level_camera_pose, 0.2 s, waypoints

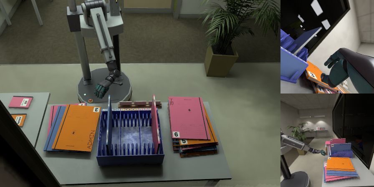R -248 1252 1032, -36 56 -75, -24 -83 -50, 26, tips 15 27 122, 21 68 123, 4 68 123, -13 69 119, -28 72 108. Base. Camera 1359, 2 76 65, 100 -3 0
R438813508464556425476417450026t500500500i500500500m500500500r500500500l500500500 B500500500

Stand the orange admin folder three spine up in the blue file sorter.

R439815505464556425476417450026
